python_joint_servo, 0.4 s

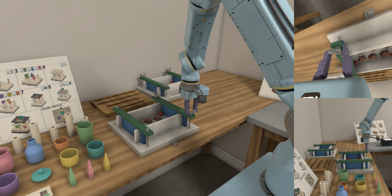R joints -33 31 -43 128 28 39 -40, 448 -8 900, 0 -1 -100, 14 99 -1, 28. Torso joints 498. Camera -42 525 1251, 75 -53 -39, -58 -82 -1
arm.servo_j([-0.569, 0.542, -0.743, 2.232, 0.482, 0.689, -0.704])
arm.gripper.move(0.028)
torso.move(0.498)

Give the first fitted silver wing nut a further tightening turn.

arm.servo_j([-0.661, 0.614, -0.892, 2.205, 0.574, 0.789, -0.356])
torso.move(0.497)
